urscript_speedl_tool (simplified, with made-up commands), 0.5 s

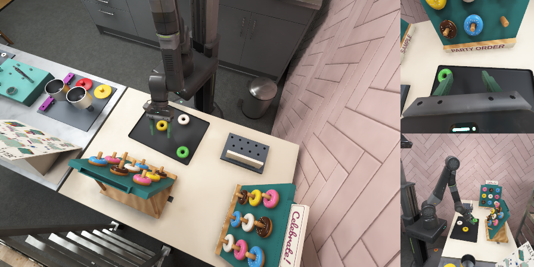R -183 789 358, -5 74 -67, -95 16 26, 69. Base. Camera 888, -1 91 41, 100 1 0

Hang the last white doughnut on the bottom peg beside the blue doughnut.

speedl(in_tool([-0.113, -0.050, -0.065, -0.05, -0.70, 0.08]), a=5)
rq_move(95)
set_base([0.000, 0.000, 0.000])
